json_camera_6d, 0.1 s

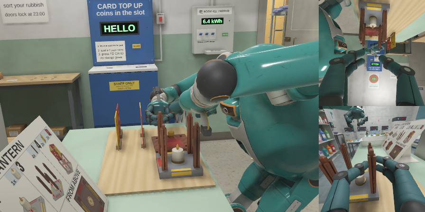R 2 49 937, 3 37 -93, -100 3 -2, 11, tips 0 -14 144, 12 14 146, -12 14 146. L 78 12 699, -10 24 96, -99 6 -11, 31, tips 0 25 145, 12 -24 147, -12 -24 147. Base. Camera 464, -3 -96 -27
{"right": {"position": [0.002, 0.049, 0.937], "rotation": [-0.018, -0.927, -0.375, -0.999, 0.029, -0.023], "gripper": 0.011, "thumb": [0.000, -0.014, 0.144], "index": [0.012, 0.014, 0.146], "middle": [-0.012, 0.014, 0.146]}, "left": {"position": [0.078, 0.012, 0.699], "rotation": [0.087, 0.968, -0.236, -0.992, 0.061, -0.114], "gripper": 0.031, "thumb": [0.000, 0.025, 0.145], "index": [0.012, -0.024, 0.147], "middle": [-0.012, -0.024, 0.147]}, "base": [0.000, 0.000, 0.000]}

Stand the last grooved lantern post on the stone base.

{"right": {"position": [0.003, 0.057, 0.940], "rotation": [-0.019, -0.927, -0.375, -0.999, 0.029, -0.023], "gripper": 0.000, "thumb": [0.000, 0.014, 0.128], "index": [0.012, -0.013, 0.133], "middle": [-0.012, -0.013, 0.133]}, "left": {"position": [0.078, 0.013, 0.699], "rotation": [0.087, 0.968, -0.236, -0.992, 0.061, -0.114], "gripper": 0.031, "thumb": [0.000, 0.024, 0.145], "index": [0.012, -0.024, 0.147], "middle": [-0.012, -0.024, 0.147]}, "base": [0.000, 0.000, 0.000]}
